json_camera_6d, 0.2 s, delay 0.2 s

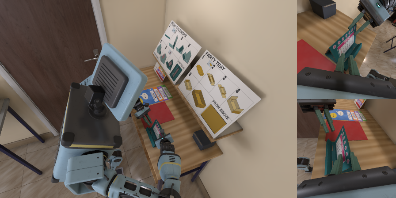R 95 252 1130, -6 -19 98, 90 -44 -4, 23. L 9 177 1195, 54 83 12, -69 52 -50, 13. Base. Camera 1106, 0 -66 -75
{"right": {"position": [0.095, 0.252, 1.130], "rotation": [-0.442, -0.875, -0.200, 0.895, -0.444, -0.035], "gripper": 0.023}, "left": {"position": [0.009, 0.177, 1.195], "rotation": [0.475, -0.191, -0.859, -0.693, 0.521, -0.499], "gripper": 0.013}, "base": [0.000, 0.000, 0.000]}

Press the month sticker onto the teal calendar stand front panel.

{"right": {"position": [0.096, 0.252, 1.130], "rotation": [-0.443, -0.874, -0.199, 0.895, -0.445, -0.039], "gripper": 0.022}, "left": {"position": [0.008, 0.178, 1.193], "rotation": [0.454, -0.176, -0.873, -0.704, 0.530, -0.473], "gripper": 0.013}, "base": [0.000, 0.000, 0.000]}
